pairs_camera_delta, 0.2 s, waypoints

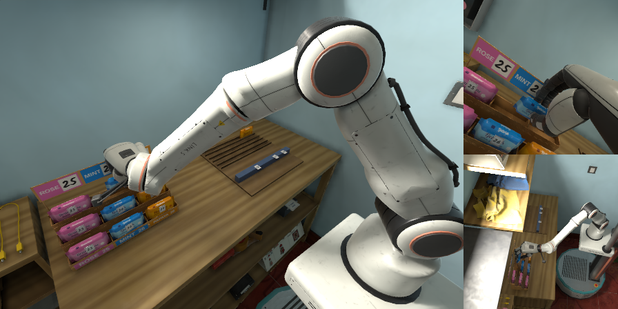R -364 74 713, -34 49 80, -57 -78 24, 19, tips 22 46 176, 33 86 178, 9 86 177, -14 60 80, -31 60 73. Base. Camera 1493, 4 -81 -59

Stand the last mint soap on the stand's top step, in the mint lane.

position x=-31 y=+15 z=-15 rotation rx=+0.4 ry=-1.2 rz=+0.4 grip=-15 thumb thumb_x=+1 thumb_y=+8 thumb_z=-3 index index_x=-1 index_y=-4 index_z=-1 middle middle_x=+0 middle_y=-4 middle_z=-1 ring ring_x=+0 ring_y=+0 ring_z=+0 little little_x=+1 little_y=+0 little_z=+0 | base forward=+0 left=+0 turn_left=+0.0
